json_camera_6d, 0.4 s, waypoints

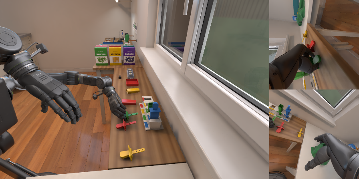R -226 70 434, -2 87 49, 98 12 -17, 96, tips 15 -12 123, 21 106 124, 4 106 125, -13 107 122, -28 104 102. L -59 149 800, 64 66 39, -3 -49 87, 9, tips 15 -30 124, 15 -64 125, 7 -44 66, -10 -40 59, -21 -40 53. Camera 539, 2 -87 -49
{"right": {"position": [-0.226, 0.070, 0.434], "rotation": [0.212, -0.472, 0.856, 0.977, 0.123, -0.174], "gripper": 0.096, "thumb": [0.015, -0.012, 0.123], "index": [0.021, 0.106, 0.124], "middle": [0.004, 0.106, 0.125], "ring": [-0.013, 0.107, 0.122], "little": [-0.028, 0.104, 0.102]}, "left": {"position": [-0.059, 0.149, 0.800], "rotation": [-0.770, 0.567, 0.292, -0.030, -0.489, 0.872], "gripper": 0.009, "thumb": [0.015, -0.030, 0.124], "index": [0.015, -0.064, 0.125], "middle": [0.007, -0.044, 0.066], "ring": [-0.010, -0.040, 0.059], "little": [-0.021, -0.040, 0.053]}}

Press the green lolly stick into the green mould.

{"right": {"position": [-0.226, 0.070, 0.434], "rotation": [0.212, -0.471, 0.856, 0.977, 0.123, -0.174], "gripper": 0.096, "thumb": [0.015, -0.012, 0.123], "index": [0.021, 0.106, 0.124], "middle": [0.004, 0.106, 0.125], "ring": [-0.013, 0.107, 0.122], "little": [-0.028, 0.104, 0.102]}, "left": {"position": [-0.056, 0.130, 0.790], "rotation": [-0.849, 0.516, 0.115, -0.168, -0.469, 0.867], "gripper": 0.000, "thumb": [0.017, -0.044, 0.120], "index": [0.018, -0.049, 0.120], "middle": [0.007, -0.045, 0.063], "ring": [-0.010, -0.042, 0.056], "little": [-0.021, -0.041, 0.052]}}
